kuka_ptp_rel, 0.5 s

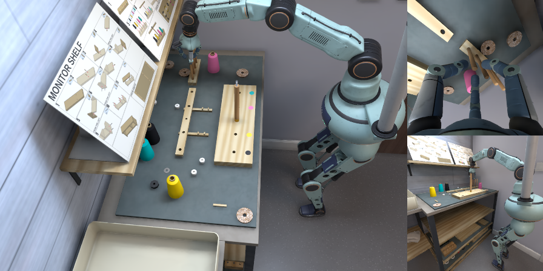R joints 11 49 46 -5 70 70, 673 -160 1024, 12 -13 -98, 17 -97 15, 30, tips 0 -23 146, 20 11 147, -20 11 147. Torso joints 283. Base. Camera 463 1076 2053, 9 -61 -79, -100 -6 -8

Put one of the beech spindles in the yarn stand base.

PTP_REL {A1 -0.22, A2 3.29, A3 4.95, A4 -0.42, A5 -8.18, A6 1.09}
GRIP(30.0)
